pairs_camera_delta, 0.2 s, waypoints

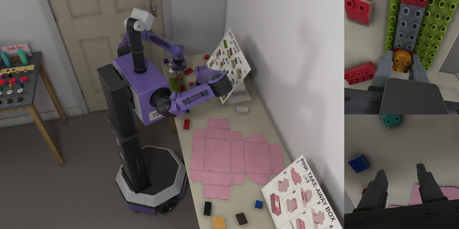R 177 -92 1939, 5 66 75, 98 -17 8, 48. L 48 -261 2167, 6 67 74, -98 17 -8, 30. Base. Camera 1479, -5 -67 -74

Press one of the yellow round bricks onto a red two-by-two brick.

R: position x=+0 y=+0 z=+0 | L: position x=+0 y=+0 z=+0 grip=+18 | base forward=+0 left=+0 turn_left=+0.0
